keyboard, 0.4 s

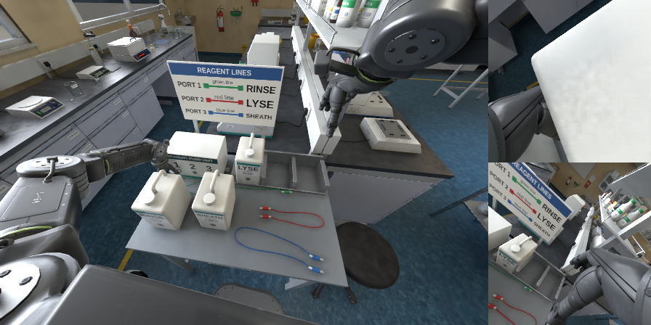R 179 201 303, 0 100 0, 20 0 98, 81, tips 13 -10 103, 18 89 104, 3 90 105, -11 90 102, -24 88 86. L -328 633 475, 57 82 8, 82 -57 3, 9, tips 12 -29 104, 16 -51 105, 5 -50 105, -9 -36 47, -18 -35 42. Base. Camera 688, 0 75 66, 100 0 0

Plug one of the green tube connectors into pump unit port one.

L> d4 r2 w10 x9 thumb 0 -3 -3 middle -1 3 -2
